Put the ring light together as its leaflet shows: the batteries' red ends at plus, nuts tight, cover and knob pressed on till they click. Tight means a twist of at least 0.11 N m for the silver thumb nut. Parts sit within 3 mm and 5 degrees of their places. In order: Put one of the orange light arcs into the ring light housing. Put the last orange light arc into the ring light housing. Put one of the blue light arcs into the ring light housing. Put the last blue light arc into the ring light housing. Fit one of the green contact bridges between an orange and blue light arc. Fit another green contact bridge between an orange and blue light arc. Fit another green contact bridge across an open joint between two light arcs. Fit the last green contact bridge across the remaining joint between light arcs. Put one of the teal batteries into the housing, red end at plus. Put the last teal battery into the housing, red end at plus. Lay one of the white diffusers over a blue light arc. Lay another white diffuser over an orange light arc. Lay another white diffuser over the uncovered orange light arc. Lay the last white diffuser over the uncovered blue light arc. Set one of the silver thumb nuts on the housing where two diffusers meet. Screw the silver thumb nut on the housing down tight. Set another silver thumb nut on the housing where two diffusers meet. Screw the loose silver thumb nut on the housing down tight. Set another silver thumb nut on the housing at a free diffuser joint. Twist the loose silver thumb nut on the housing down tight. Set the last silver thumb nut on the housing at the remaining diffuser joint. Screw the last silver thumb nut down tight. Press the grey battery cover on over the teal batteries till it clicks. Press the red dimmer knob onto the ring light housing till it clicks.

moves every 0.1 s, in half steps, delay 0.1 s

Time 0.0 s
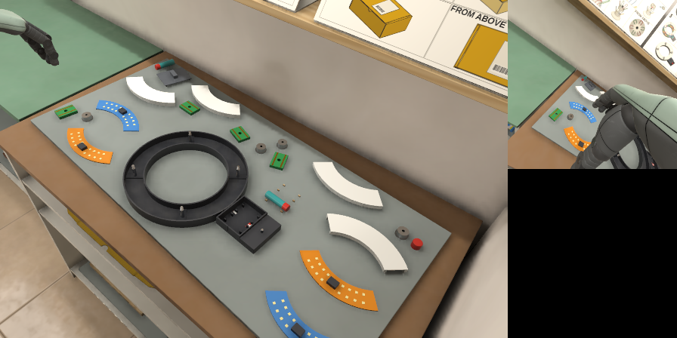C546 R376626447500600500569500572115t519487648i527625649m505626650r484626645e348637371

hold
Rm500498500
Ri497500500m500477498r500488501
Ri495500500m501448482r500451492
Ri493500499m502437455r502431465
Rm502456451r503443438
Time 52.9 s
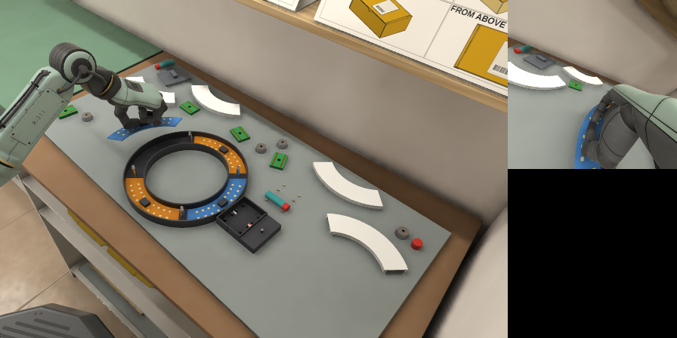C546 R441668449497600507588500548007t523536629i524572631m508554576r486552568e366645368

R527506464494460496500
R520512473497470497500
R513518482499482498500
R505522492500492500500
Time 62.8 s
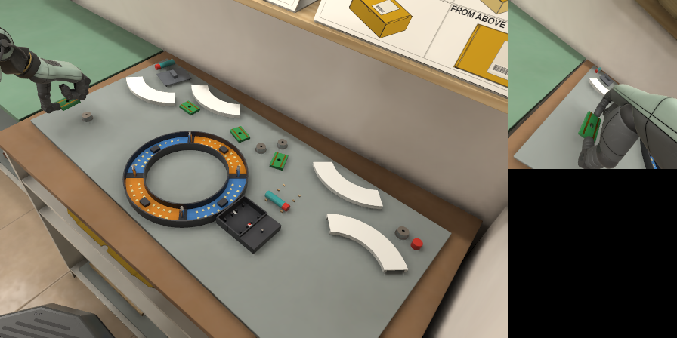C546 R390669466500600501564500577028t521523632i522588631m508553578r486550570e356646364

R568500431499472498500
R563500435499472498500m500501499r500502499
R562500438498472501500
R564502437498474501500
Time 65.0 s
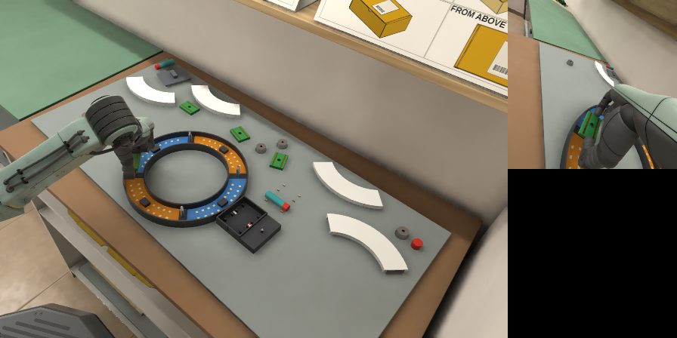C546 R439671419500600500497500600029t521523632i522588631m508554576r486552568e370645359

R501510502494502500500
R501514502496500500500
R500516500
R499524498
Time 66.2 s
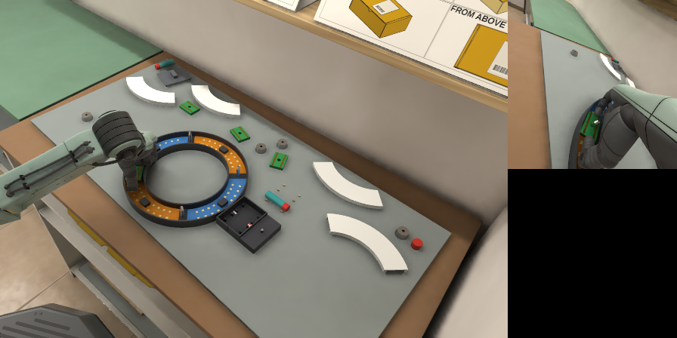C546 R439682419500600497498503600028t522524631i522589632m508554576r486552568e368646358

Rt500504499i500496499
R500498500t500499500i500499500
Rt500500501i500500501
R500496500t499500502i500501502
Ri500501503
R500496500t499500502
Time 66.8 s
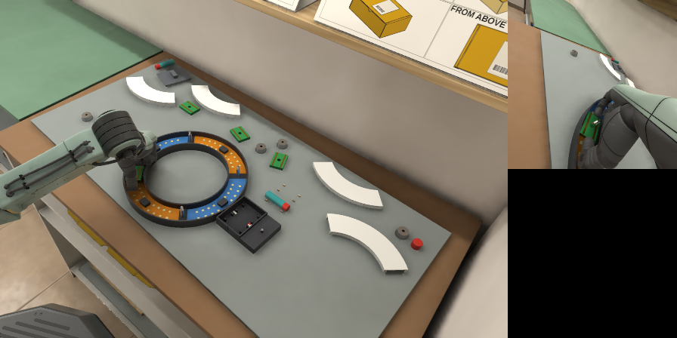C546 R439681419500600497498503600031t521522632i521591634m508554576r486552568e368646358

R500490500
R500478500t500500501
R501460502501502502500t500499501m500499505r500498504
R502448506501506502500t500498500i499501500m500498509r500499506
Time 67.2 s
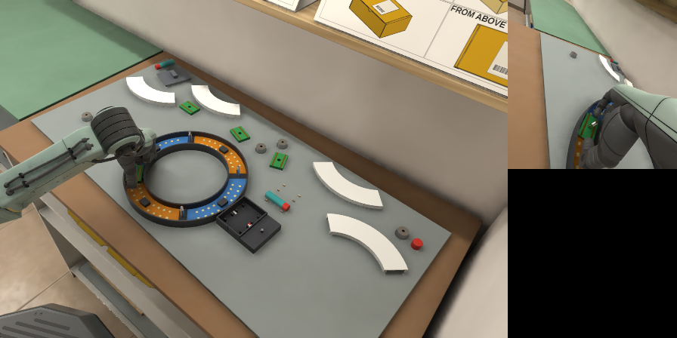C546 R439677419500600497498503600031t521522634i521591635m508554576r486552568e369645359

R506458517499516503500m500498509r500499506
R511476530499526503500m500500507r500499506
R516490541501538504500i500501500m500500505r500498505
R518498549501546504500r500498504
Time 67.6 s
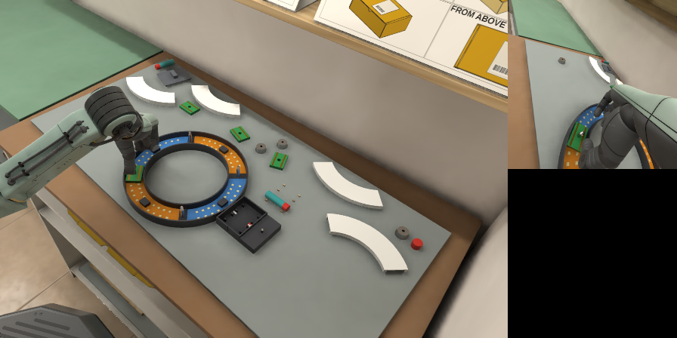C546 R441670424498600497514503599033t521520634i521592635m508552587r486550576e371645361

R519500550503548503500
R519500550503550503500
R519500550503550503500r500500501
R520500552505550502500
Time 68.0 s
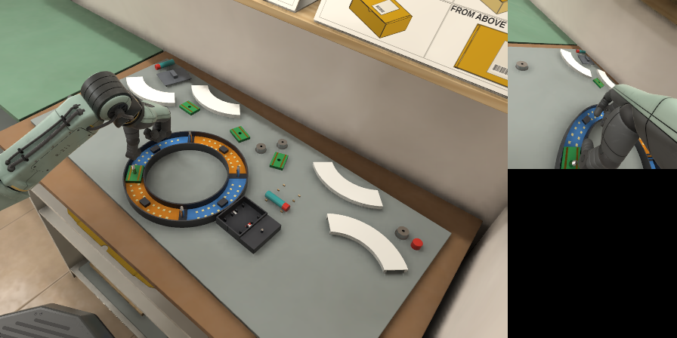C546 R445669435493600500549503587033t521520634i521593635m508552589r486548579e371644364

R520500552505550502500
R519500550504550500500
R519500550504550500500
R519500550506550500500
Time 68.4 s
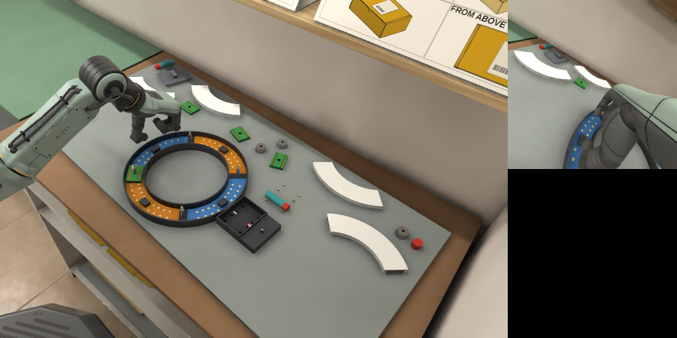C546 R449669447492599506579503562033t521520634i521593635m508552589r486548580e373643370

R517500551506550500500
R517500551504550500500
R517500551504548500500
R517500551506548498500
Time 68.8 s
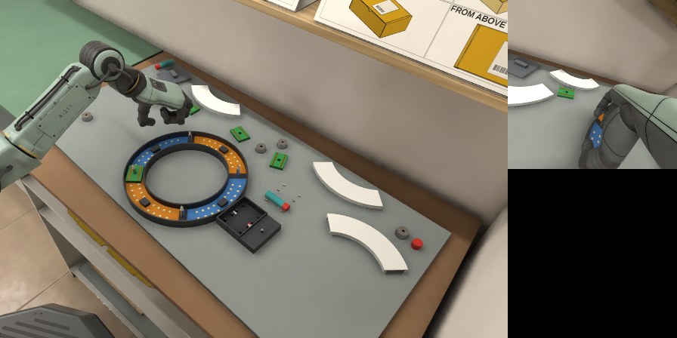C546 R453669458494599513596502527033t521520634i521593635m508552589r486548580e376641379

R517500551506550498500
R517500551506550498500
R517500551506550498500
R517500551504550499500
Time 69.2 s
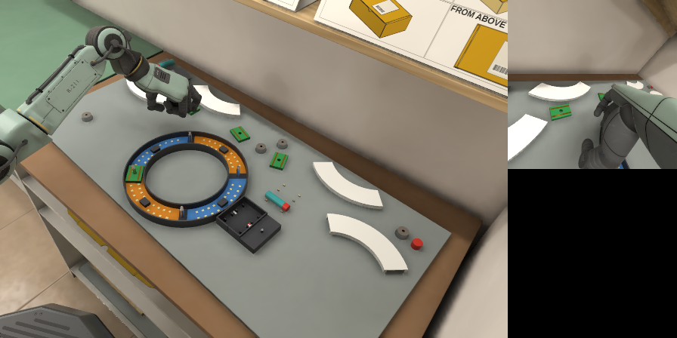C546 R458670470501598518599501489033t521520634i521593635m508552589r486548580e380635392

R517500551504550499500
R515498552506548498500
R513498546503544497500
R514500542503538497500
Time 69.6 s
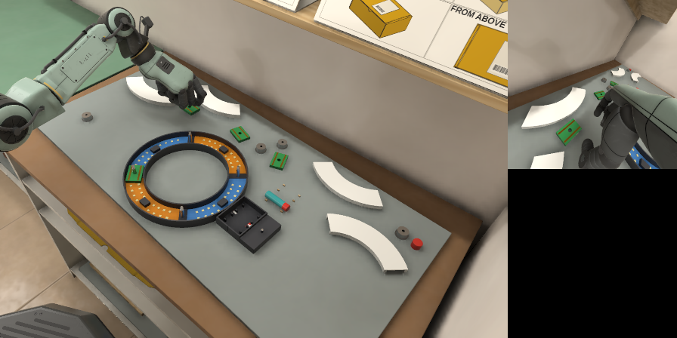C546 R462670481509598519588501453033t521520634i521593635m508552589r486548580e385623409

R512506536503532497500
R509516529501528497500
R505522519501520497500
R502528510502510499500
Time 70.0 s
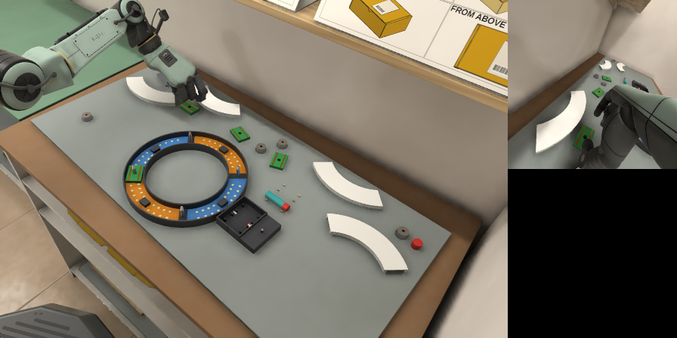C546 R465672489516597517574500433033t521520634i521593635m508552589r486548580e390611421

R501526504
R503516501
R500508500500500500500
hold
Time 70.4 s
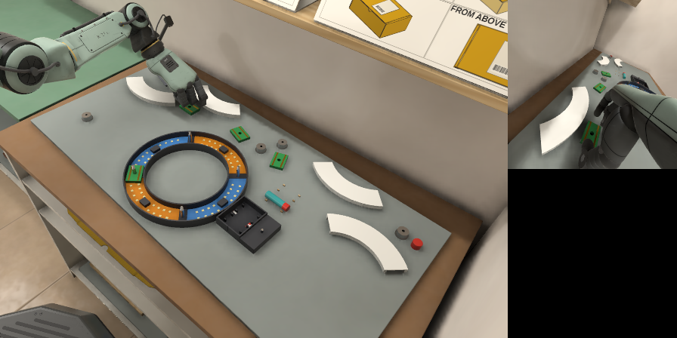C546 R465677489517597517572500431033t521520634i521593635m508552589r486548580e390609423

R500500500
hold
hold
hold
R500508500
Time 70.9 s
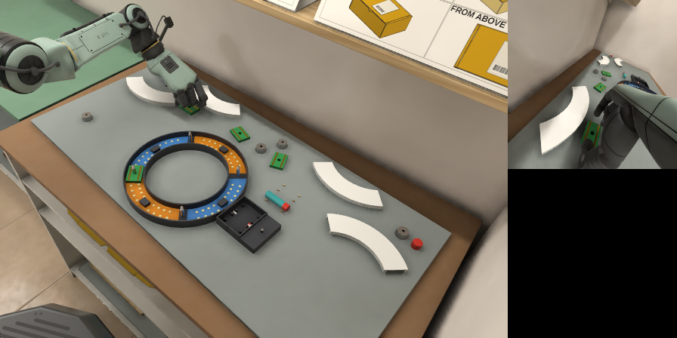C546 R465677490517597518572500431033t521520634i521593635m508552589r486548580e390609423

R500518500
R499526498
R500530500
R500522500
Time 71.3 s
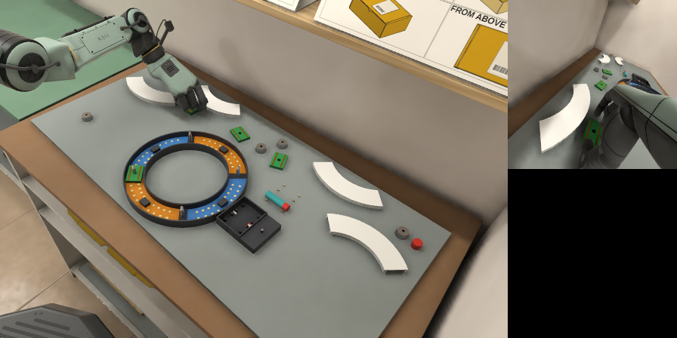C546 R465682489517597517572500431033t521520634i521593635m508552589r486548580e391607424

R500512500
Rt500499500
hold
hold
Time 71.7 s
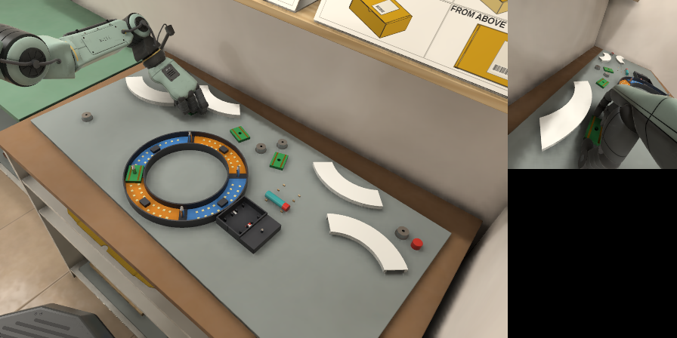C546 R465683490517597518572500431033t521520633i521593635m508552589r486548580e392606424

Rt501503495i501497495
Rt501505495i501495495
Rt500505497
Rt499500502i500499501
Rt499503502i500495500m500500498r500501497
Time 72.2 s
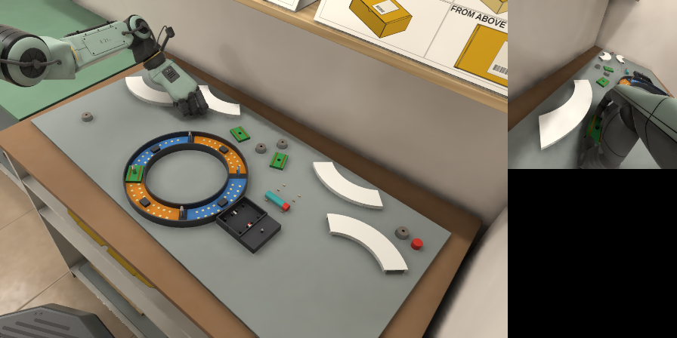C546 R465684489517597518572500431028t522523629i522590631m508552589r486548580e391606424

Rt500507501i501491499m500500496r500500496
R500496500t500508499i501491498
R499488498t500509498i501492497m500500496r500500497
R500474496m500500496r500500497
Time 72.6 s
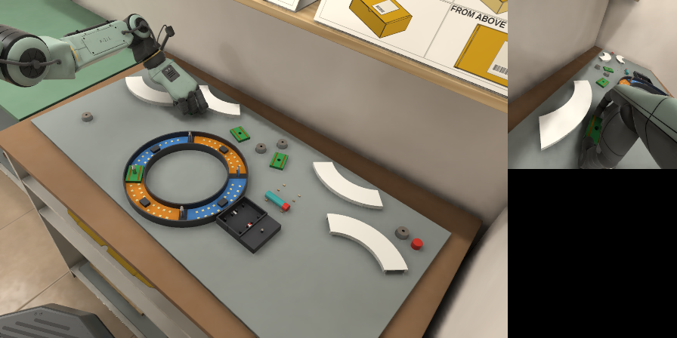C546 R465683489517597518573500431028t521523631i522588632m508552585r486548576e391607424

R500456489500498500500m500500496r500500497
R500446483500496500500m500500496r500501497
R502456471500494500500m500500496r500501497
R503470458500490500500
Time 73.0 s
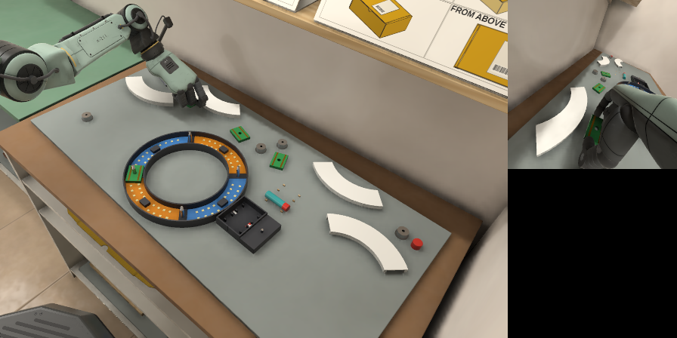C546 R465673487516597518574500433027t521523631i522588631m508552580r486549572e389615417

R502478450498488501500m500501497r500501497
R503482445498488501500
R503490435500486500500
R503498422499484498500t502508497m500501499r500502498
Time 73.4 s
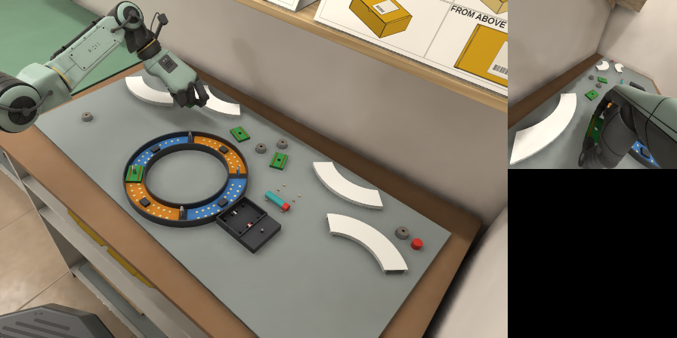C546 R466668475514597520580501440027t521524631i522588631m508553577r486550569e385626404

R505500412499482498500t502510495i501492497
R505500402500478500500
R506502391500474500500
R507502384500474500500
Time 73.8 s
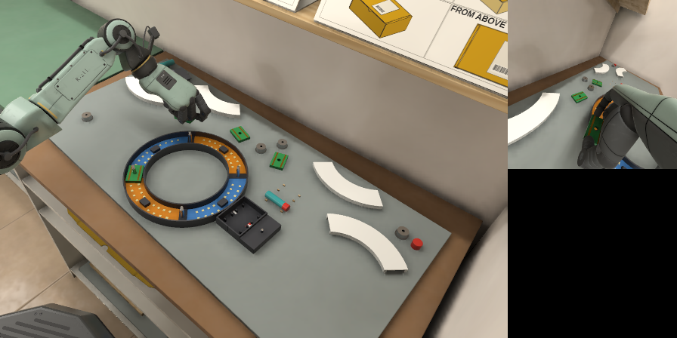C546 R466668455511597522589500454028t522524630i522588630m508554576r486552567e379638384

R507502382500474500500
R507502382500474500500
R507500382498474501500
R507500384498474501500
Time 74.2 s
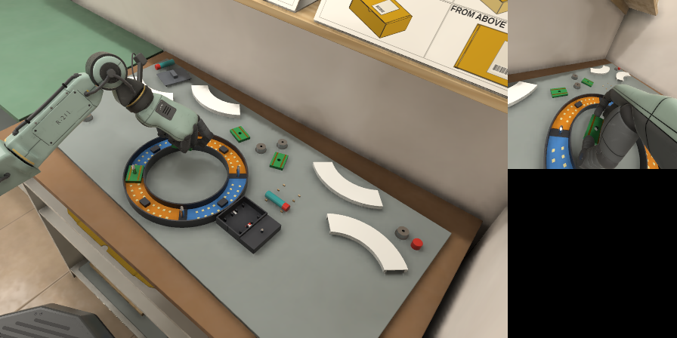C546 R468669428506597524596501473028t523524630i522588630m508554576r486552567e371644366

R505500385499476498500
R505500389499476498500
R505502395500476500500
R505504412500480500500
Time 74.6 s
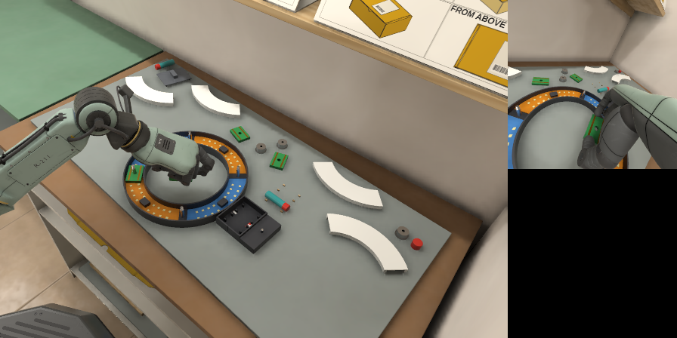C546 R469668403502597525600500493028t523524630i522588630m508554576r486552567e363646356

R505504434497486499500
R502508461498492501500
R500510483
R500508496
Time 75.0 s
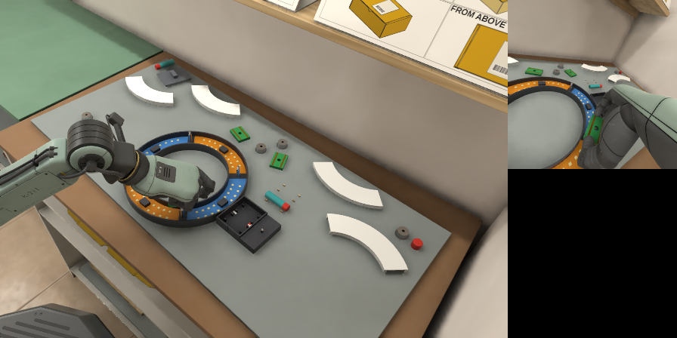C546 R469670391499597525600500502028t523524630i522588630m508554576r486552567e361646354

R499506498
hold
R500500500
hold
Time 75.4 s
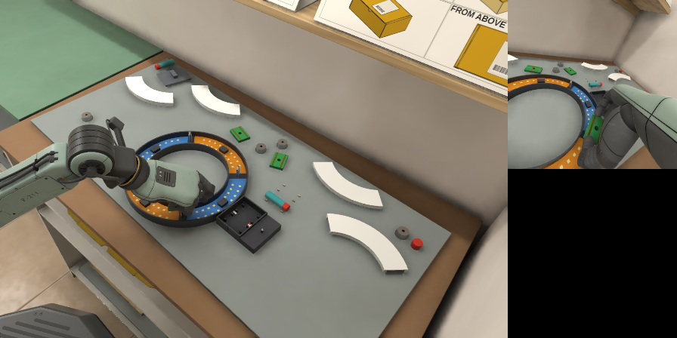C546 R469671390499597524600500502028t523524630i522588630m508554576r486552567e361646354

hold
hold
R502500499500500506500
R502502499501498513500
R502502499501498513500
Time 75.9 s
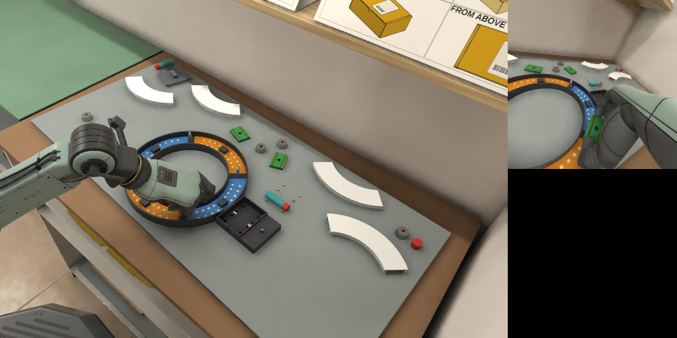C546 R469671390494597524600505503028t523524630i522588630m508554576r486552567e364646354

R502502499500500511500
R500502500500500506500
hold
hold
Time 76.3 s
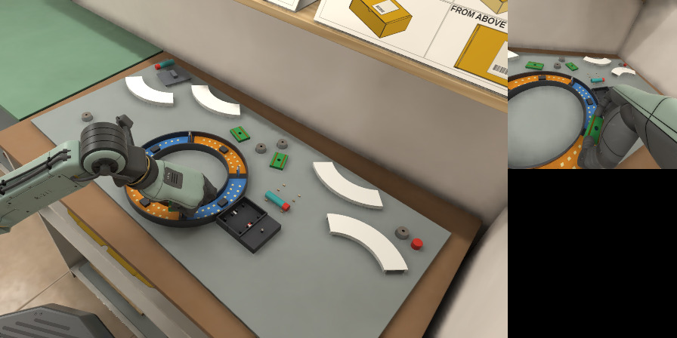C546 R469671390489596525599510503028t523524630i522588630m508554576r486552567e367646355

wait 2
R500502500
R500506500499500503500
R500510500
R501516502
R500524500
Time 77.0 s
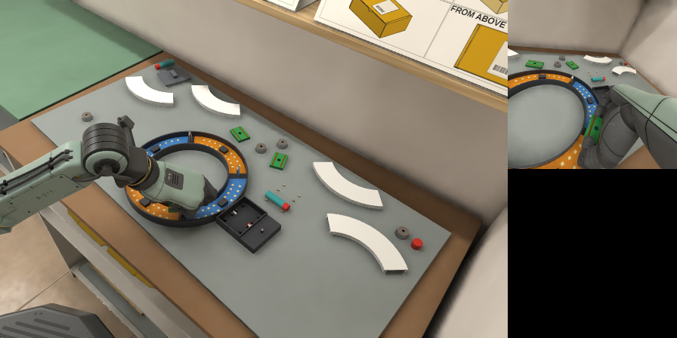C546 R469673390488596524599511503028t523524630i522588630m508554576r486552567e367646355

R499530498
R500530500
R498528501
R498518501
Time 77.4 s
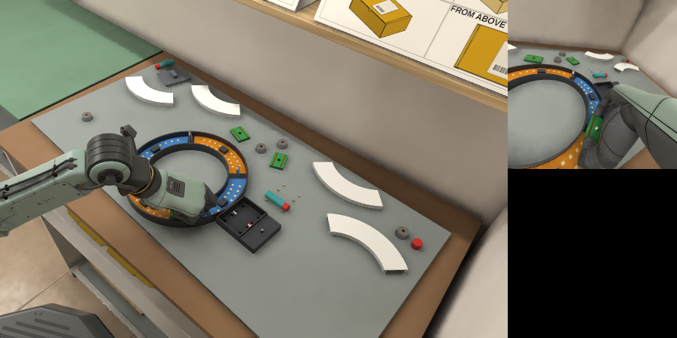C546 R469680390488596524599512503028t523524630i522588630m508554576r486552567e365646355

R500510500
hold
R500500500
hold
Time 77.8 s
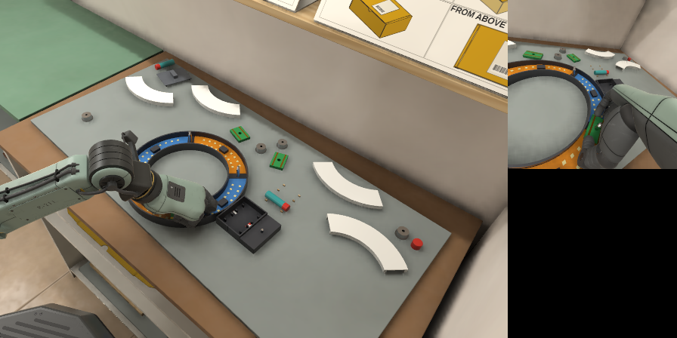C546 R469682390488596524599511503028t523524630i522588630m508554576r486552567e365646354

hold
Rt500505498i500496499
R500498500t500501500i500499500
R500496500t500499500i500501500
hold
R500498500t500498500i500501500
R500496500i500501501
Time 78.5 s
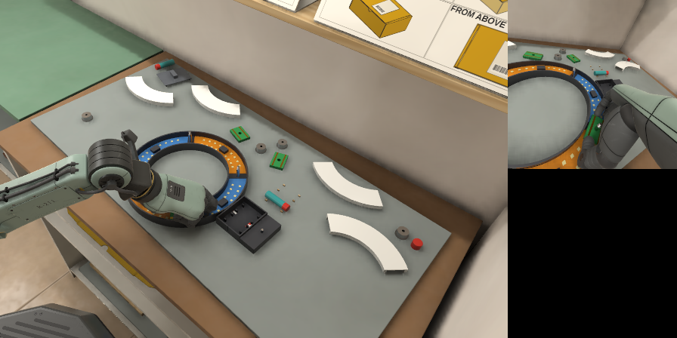C546 R469681390488596524599511503030t522523630i522590631m508554576r486552567e365646354

R500488500t499496504i499504505
R500478500t498497504i499503504m500499503r500499502
R500460500t498499503m500498508r500498506
R500448500m500498509
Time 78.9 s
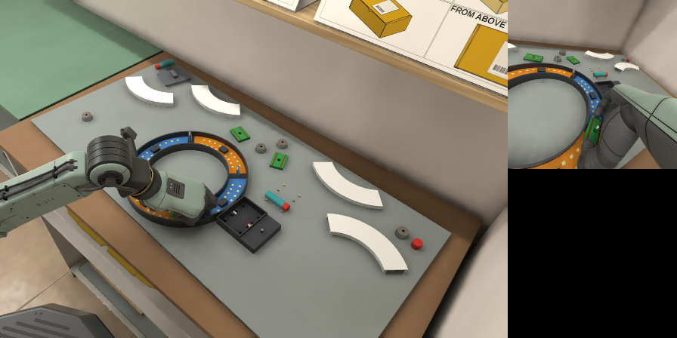C546 R469677390488596524599511503035t521519633i521593635m508553578r486551568e366646355

R499460498m500500508r500499506
R500476500m500500505r500499506
Rm500500504r500499506
R500498500r500499504
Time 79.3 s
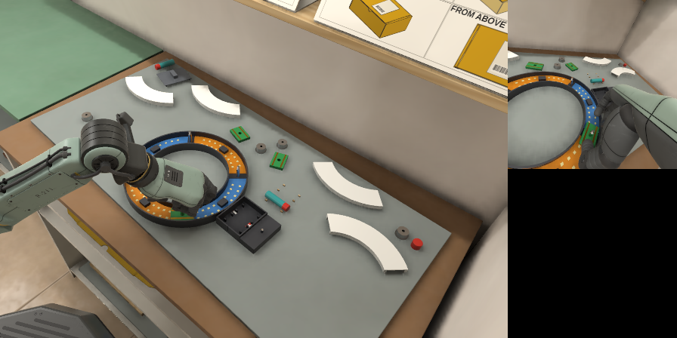C546 R469669390489596524599511503034t520520634i521593635m508552588r486549577e368646355

hold
hold
R506496504t501502497i501498497
R516492513499502498500t501505495i501495496
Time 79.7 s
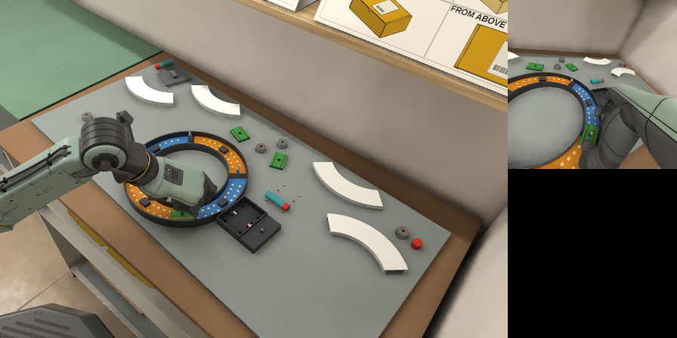C546 R469669390488596524599511503033t520520634i521593635m508552589r486549579e369645355

R537492531499508498500t500503500i500497500
R559494548500512496500t500499499i500499498
R577496563500514496500t501500499i500501500
R589500571500516494500t500502500i500498499m500500499r500500499
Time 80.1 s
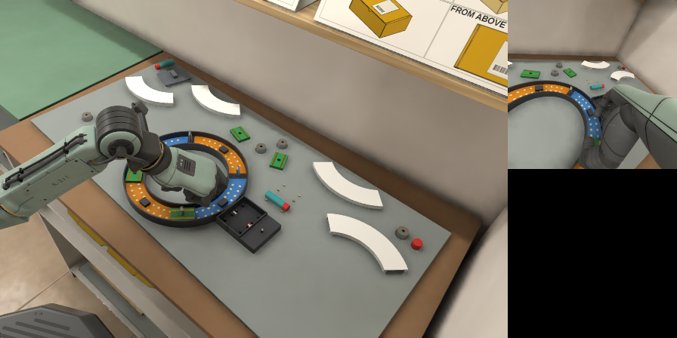C546 R480668398492597525599509496029t521522631i522589631m508552589r486549579e380643360

R595498575500518494500t500500498i500500499m499500500r500500501
R593498576500520494500t500499500i500500499r500500501
R593498576499520492500t500503499i500497499m500500498r500500498
R590500575499518492500t500501499i500499500m500500501r500500499
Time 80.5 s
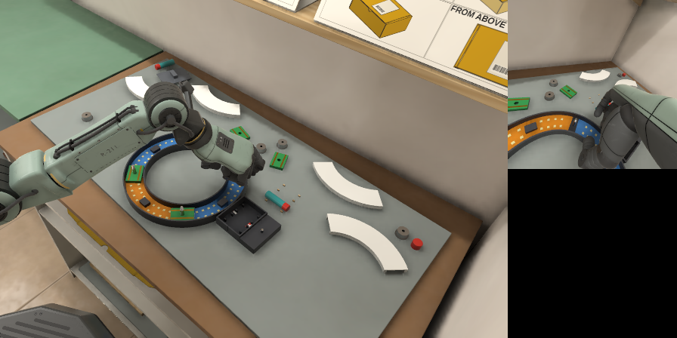C546 R501668415498597525598506483028t521523630i522589631m507552589r486549580e397635371

R584500569499516492500t500502499i500497499m501500500
R577500563499514492500t501500499i500501500m500500501r500500501
R565510552498514494500r500500501
R553524544498512494500
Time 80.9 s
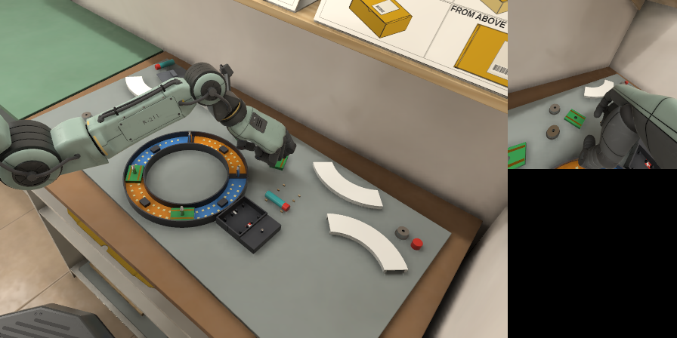C546 R519669430505597524596502471025t522525629i522587630m508552589r486549579e412622383

R537534531500508496500t500499500
R518536514
R506528504
R502516499
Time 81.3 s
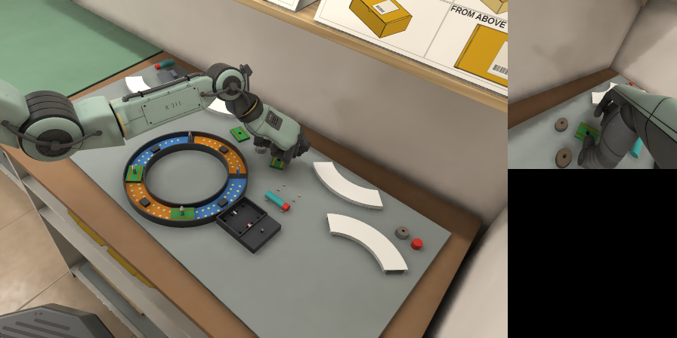C546 R526676436507597523594501467026t522524629i522588630m508552589r486549580e417617387

R499506498
hold
hold
R500502500
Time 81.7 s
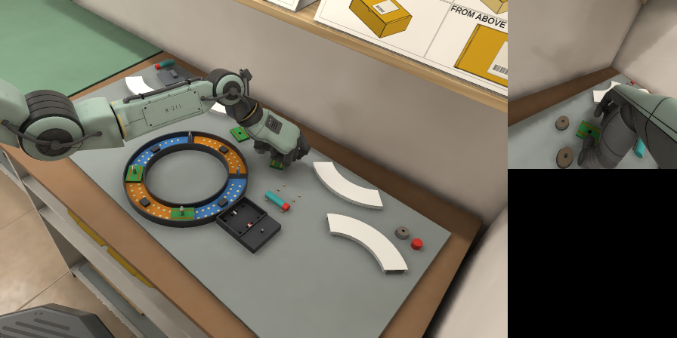C546 R526677435508597523594501467026t522524629i522588630m508552589r486549580e417617387

R500510500
R499518498
R499526498499502498500
R497530499
